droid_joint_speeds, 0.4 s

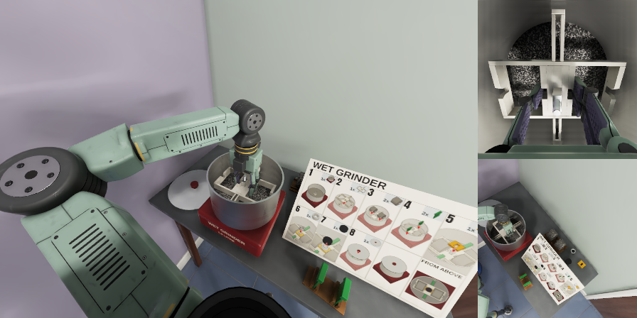R joints -63 111 75 120 64 91 -31, 613 -18 174, 0 0 -100, -50 -87 0, 49. Torso joints 619. Base. Camera 242 1 580, 78 0 -62, 1 -100 0

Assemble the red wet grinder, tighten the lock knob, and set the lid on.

[0.00, -0.02, 0.04, 0.03, 0.04, -0.03, -0.01, 0.67, 0.000, 0.000, 0.000, 0.000]
